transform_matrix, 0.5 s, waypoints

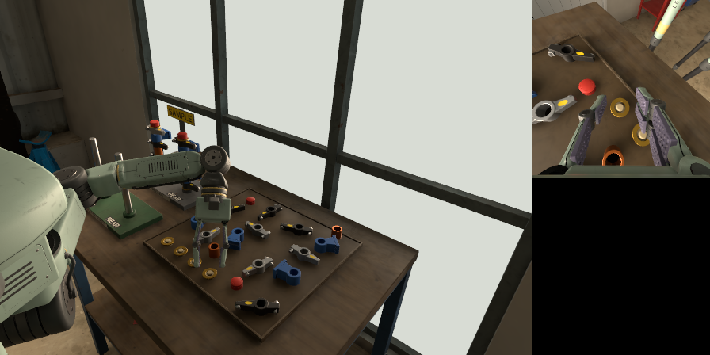R 546 -134 876, -61 -23 -76, -48 87 11, 47. Base. Camera 0 -486 1443, 82 32 -47, 37 -93 2
matrix: -0.634 -0.475 -0.610 0.546 -0.429 0.873 -0.234 -0.134 0.644 0.113 -0.757 0.876; gripper: 0.047
base: 0.000 0.000 0.000

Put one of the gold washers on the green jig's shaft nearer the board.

matrix: -0.637 -0.476 -0.607 0.546 -0.424 0.873 -0.240 -0.135 0.644 0.104 -0.758 0.855
